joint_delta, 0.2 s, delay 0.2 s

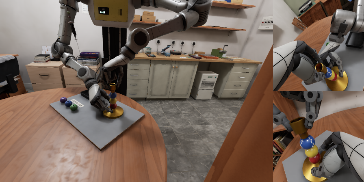R joints 12 18 -56 83 -16 -24 106, 539 46 43, 8 74 -66, 99 -14 -3, 27, tips 14 20 134, 17 80 136, 7 47 78, -11 44 70. L joints 60 47 -90 110 58 -32 8, 541 53 163, -1 1 -100, -24 97 1, 21, tips 15 -31 134, 26 -69 135, 7 -67 134, -11 -46 60. Torso joints 858. Base. Camera 1071 120 392, -90 8 -43, 5 100 6

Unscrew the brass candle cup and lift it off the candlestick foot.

R498494503488495504499498t500502500i499499500m500500499r500500500 L284419678551086180998485t502482495i499508498m500504498r500501500 B500500500
